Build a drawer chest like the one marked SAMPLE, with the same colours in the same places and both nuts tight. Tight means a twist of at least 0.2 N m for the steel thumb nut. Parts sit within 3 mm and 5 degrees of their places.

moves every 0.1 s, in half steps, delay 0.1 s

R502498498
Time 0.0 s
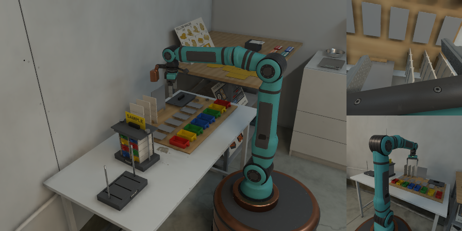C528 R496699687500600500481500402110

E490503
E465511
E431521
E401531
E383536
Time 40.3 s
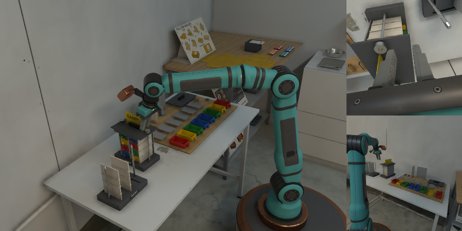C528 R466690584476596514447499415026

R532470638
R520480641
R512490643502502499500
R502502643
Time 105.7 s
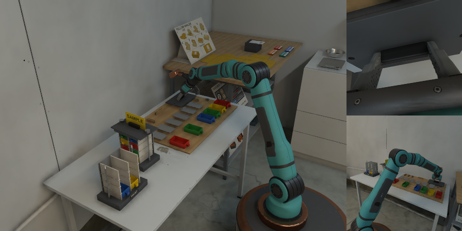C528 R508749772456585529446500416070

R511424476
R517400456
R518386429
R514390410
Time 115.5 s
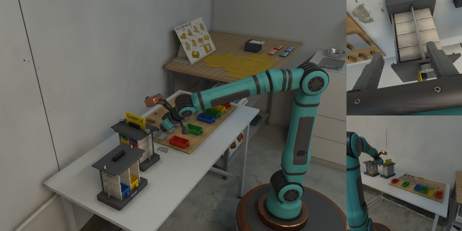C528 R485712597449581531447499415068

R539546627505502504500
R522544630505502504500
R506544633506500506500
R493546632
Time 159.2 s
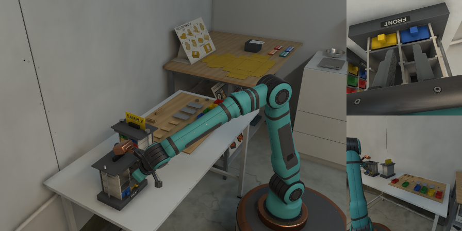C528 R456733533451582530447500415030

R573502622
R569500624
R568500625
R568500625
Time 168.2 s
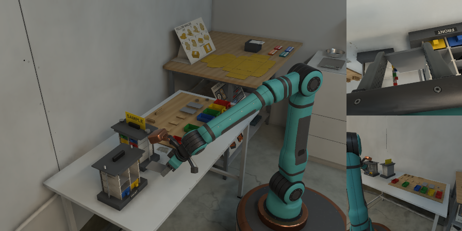C528 R486729539449582527453500412058

R450492436
R456494476
R462496502
R474496511
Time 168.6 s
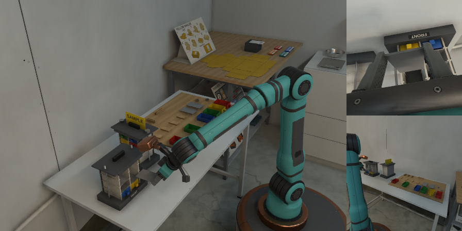C528 R478728529450582527454500411058

hold
hold
hold
hold
hold
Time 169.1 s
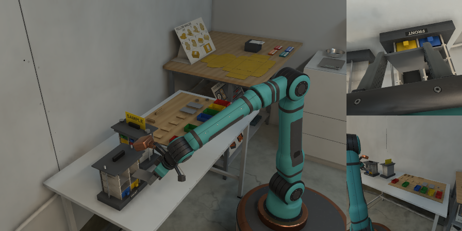C528 R475728530449582527454500411058

R503496505
hold
hold
R504498503
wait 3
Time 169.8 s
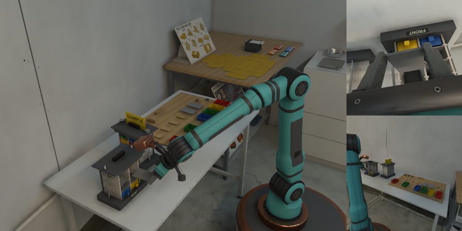C528 R475728530449582527454500411058

R496496505
R489496510
R490496512
R497496511
R498496510
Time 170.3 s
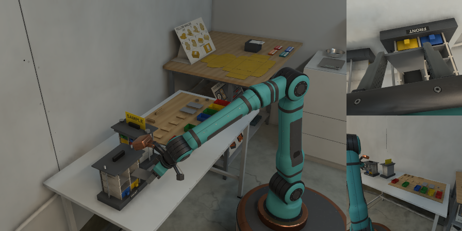C528 R474728532449582526454500411058

R494496510
R493498508
hold
hold
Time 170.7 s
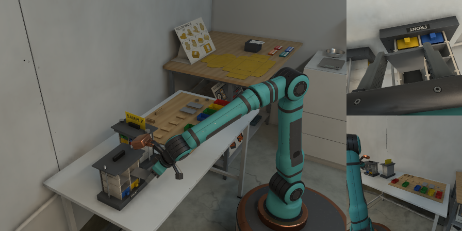C528 R472728533449582526454500411058

hold
R490498503501506502500
R478498505503512501500
R463502511502514499500
R452504520502512499500
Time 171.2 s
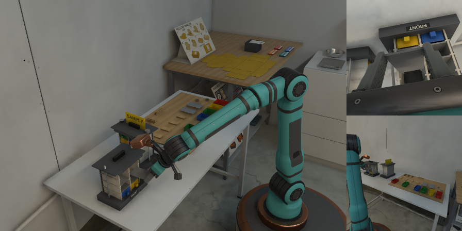C528 R470728533450582529450500413058

R440506533
R436508541
R443510538
R459512528
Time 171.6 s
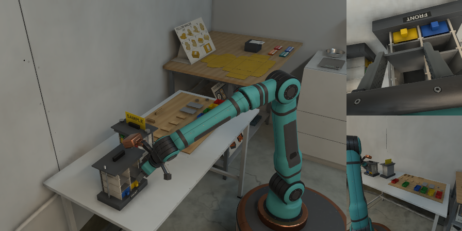C528 R460730538452582531447501415058

R476508515
R491502508499500503510
R500498504500500500508
R504496502500500500500
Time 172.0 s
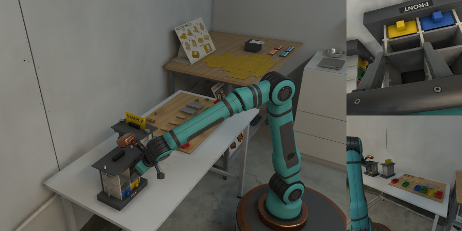C528 R455731541452582531447501415067

hold
hold
hold
R513500494
R523502488
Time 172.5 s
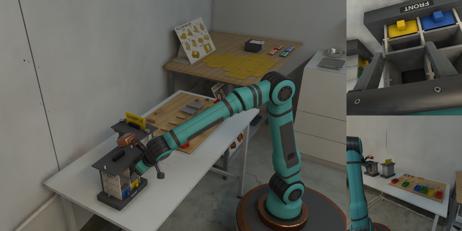C528 R456731541452582531447501415066

R532504483
R532504483
R523502488
R515500493
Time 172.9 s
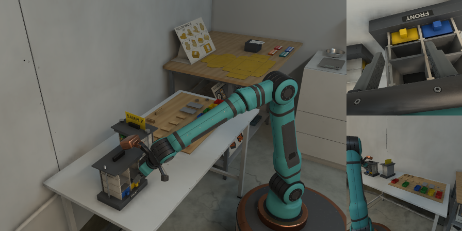C528 R461732538452582531447501415066

hold
hold
R501498502500500500462
hold
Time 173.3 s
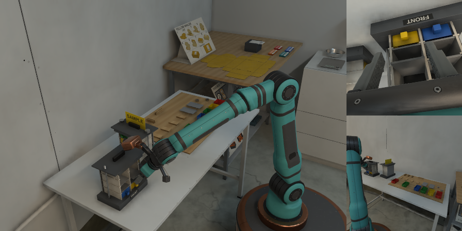C528 R461733538452582531447501415055

hold
hold
R501496502
R491496508
R479496516
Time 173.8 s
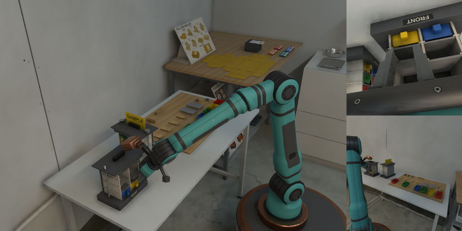C528 R461733538452582531447501415028

R469496522
R469498522
R477496517
hold
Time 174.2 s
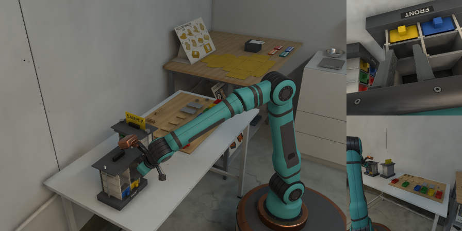C528 R456733541452582531447501415028

hold
hold
R516498495
R531498493
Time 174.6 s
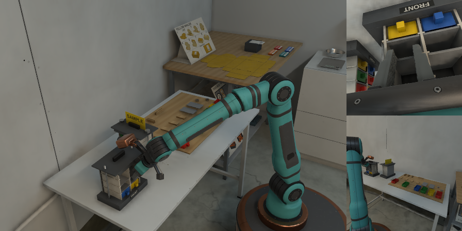C528 R455733541452582531447501415028

R550498504
R563498529
R570498567
R573500598498500501540
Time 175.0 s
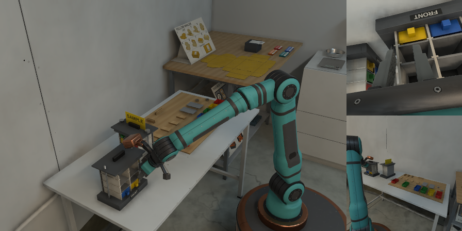C528 R465733545452582531447501415028

R572500618
R568500627
R563500631
R559500633
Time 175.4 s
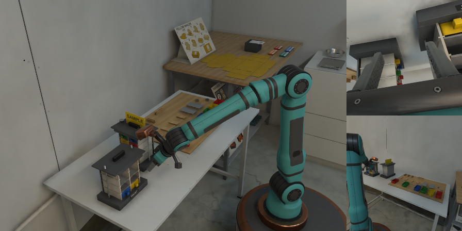C528 R476733566451582530447500415068

R559500633
R557500634
R555500633
R553500634
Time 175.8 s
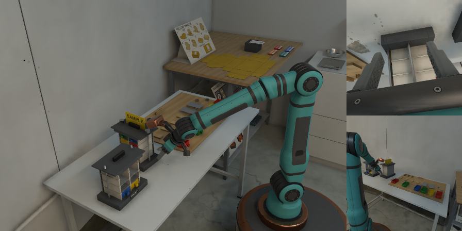C528 R485734589451582530447500415068

R551500635502502499500
R551500635
R550500634
R552500635
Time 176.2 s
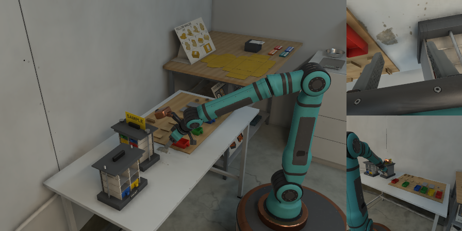C528 R494735612452582530447500415068

R552498635
R554500634
R553498634
R554498634501502502500
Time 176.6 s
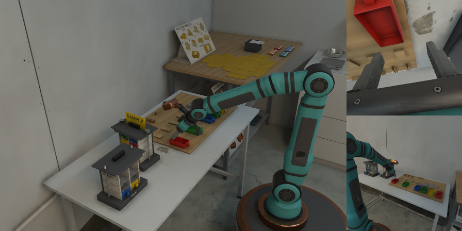C528 R503735635452582530447500415068

R552500635
R548502636
R546504636
R545504637
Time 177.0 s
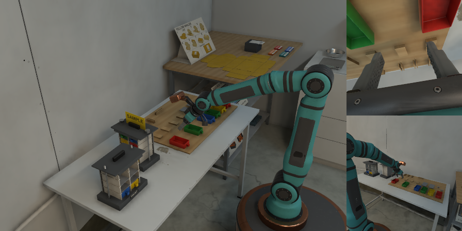C528 R511735658451582530447499416068

R545504637
R545506637
R545506637502502499500
R545506637
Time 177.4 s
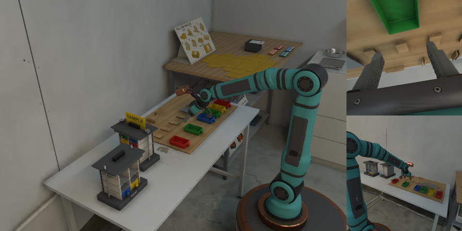C528 R519737681451582530446499416068

R545508637
R543508637
R543510637
R541512633
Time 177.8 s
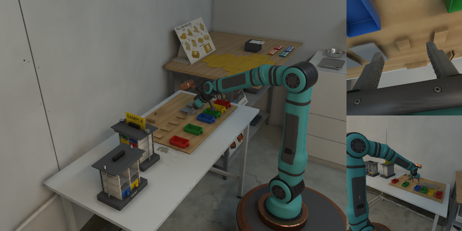C528 R526738705451582531446500416068

R534516616
R525520591
R512524559
R503528531
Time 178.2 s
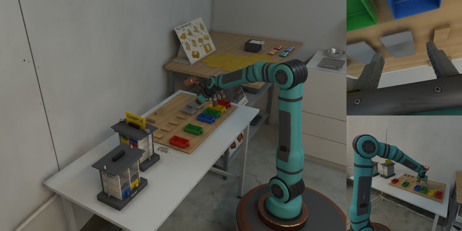C528 R531742722452582531446500416068

R498520511
hold
hold
hold
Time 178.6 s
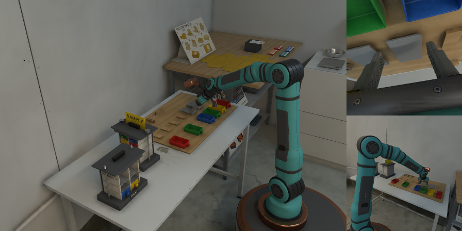C528 R530745724452582531446500416068

hold
hold
R501498497
R501498494
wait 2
R501496497
hold
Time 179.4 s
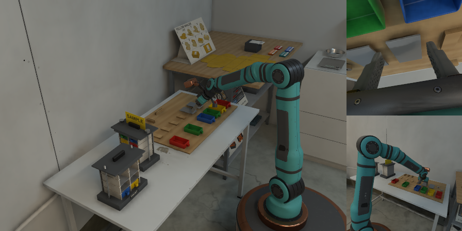C528 R530745723452582531446500416068

hold
R497510499
R492524503
R489538505
R490538507
R494526502
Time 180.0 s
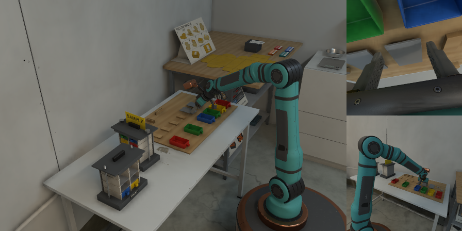C528 R529750724452582531446500416068

R498512501
R501500497500500500500
hold
R501496497500500500481
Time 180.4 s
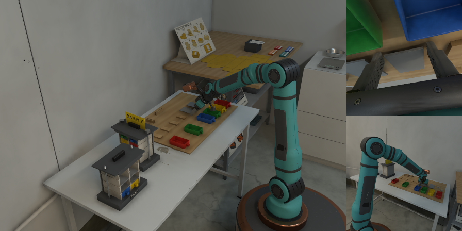C528 R528753725452582531446500416068

hold
hold
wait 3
R501484497
R501472490
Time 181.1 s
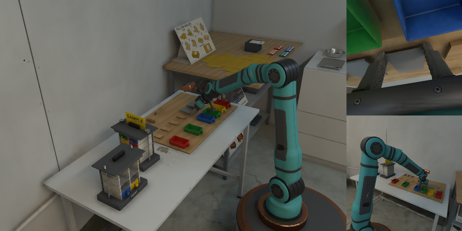C528 R528752725452582531446500416058

R495460467
R491458439
R486460404
R481462383
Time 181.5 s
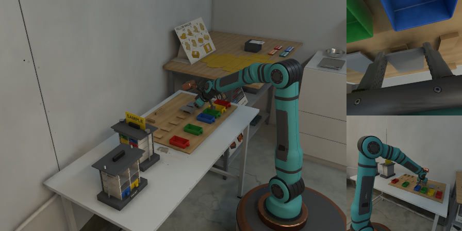C528 R527747718452582531446500416058

R480466370
R479470366498502501500
R479474366
R479476366
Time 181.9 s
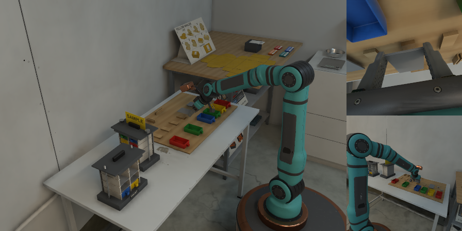C528 R523741697452582532445500417058

R479478365
R480478362
R480478362
R481480364500500500500
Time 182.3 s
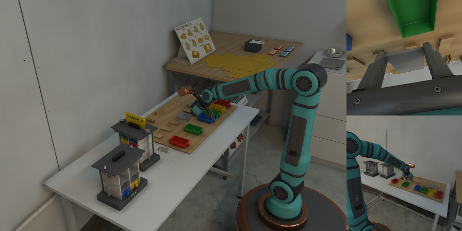C528 R520738674452582532444500417058

R481478364
R481480364
R480480364498500501500
R480480364
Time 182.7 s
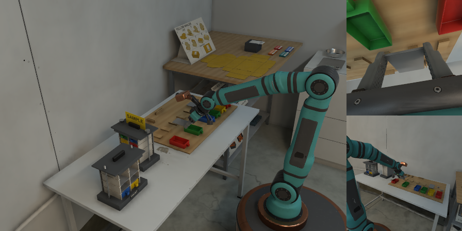C528 R516735650452582533444501417058

R480480364498502501500
R480480364
R477480363
R474480365
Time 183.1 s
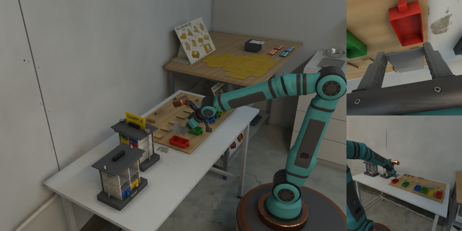C528 R513732627453581533443500418058

R471480364497500500500
R470482365
R466482368
R463482367
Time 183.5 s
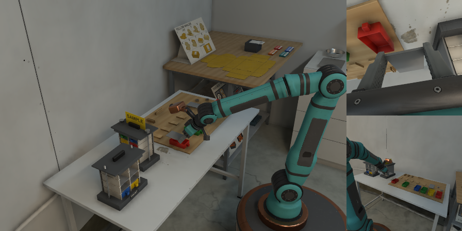C528 R508729604453582533443500418058

R461482368
R460484367
R459484368498502501500
R459484368
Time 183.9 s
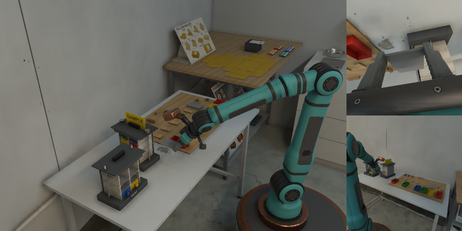C528 R501726582453582533443500418058

R457484369
R456484369499500498500
R456486369
R453486369
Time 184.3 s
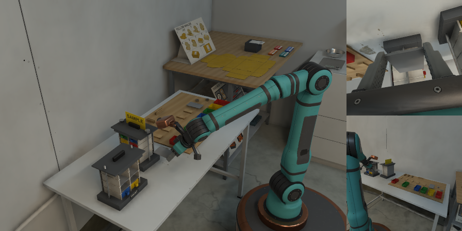C528 R494723559453582534442500419058

R451484370
R451484373
R449484374498502501500
R446484376
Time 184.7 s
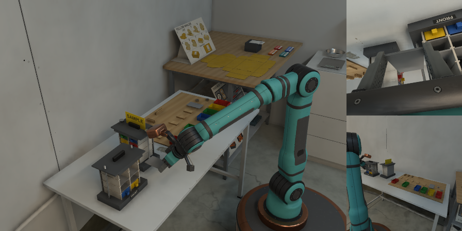C528 R485721537453582534442500419058

R440484380
R437486390
R438488416500500500500
R442490448
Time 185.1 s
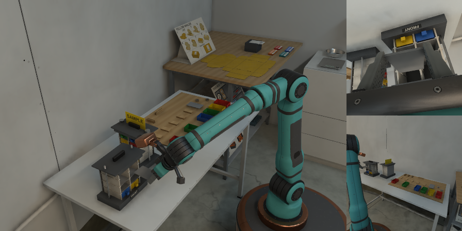C528 R475719517454582534441500419058

R451492484
R460494507
R475494513
hold
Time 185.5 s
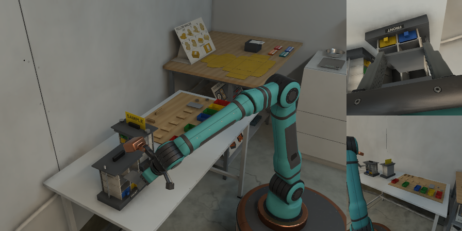C528 R466718513454582534441500419058

hold
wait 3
R502498503
R504498505
hold
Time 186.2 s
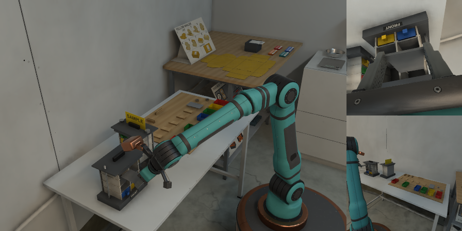C528 R465718514454582534441500419058

hold
hold
R495498506
R488500511
